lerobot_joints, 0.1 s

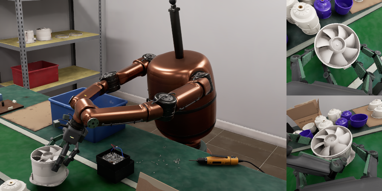R joints 99 5 -57 28 -137 41 34, 930 205 100, 78 28 -56, 34 -94 0, 126. L joints 92 45 -60 34 -89 66 -21, 929 233 102, 43 -22 -88, -47 -88 0, 126. Torso joints 194. Camera 1335 1463 857, -53 -78 -34, -83 56 3
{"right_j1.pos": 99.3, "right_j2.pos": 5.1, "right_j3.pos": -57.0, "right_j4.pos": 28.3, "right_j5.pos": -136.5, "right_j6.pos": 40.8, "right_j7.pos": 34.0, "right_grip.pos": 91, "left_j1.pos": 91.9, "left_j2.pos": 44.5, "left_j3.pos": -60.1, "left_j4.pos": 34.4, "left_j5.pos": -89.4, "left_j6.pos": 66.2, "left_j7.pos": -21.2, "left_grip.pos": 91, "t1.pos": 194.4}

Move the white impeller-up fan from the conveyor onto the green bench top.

{"right_j1.pos": 99.2, "right_j2.pos": 5.8, "right_j3.pos": -57.4, "right_j4.pos": 29.9, "right_j5.pos": -136.9, "right_j6.pos": 41.5, "right_j7.pos": 35.1, "right_grip.pos": 84, "left_j1.pos": 91.8, "left_j2.pos": 45.2, "left_j3.pos": -60.2, "left_j4.pos": 35.9, "left_j5.pos": -89.6, "left_j6.pos": 66.3, "left_j7.pos": -20.4, "left_grip.pos": 85, "t1.pos": 194.5}
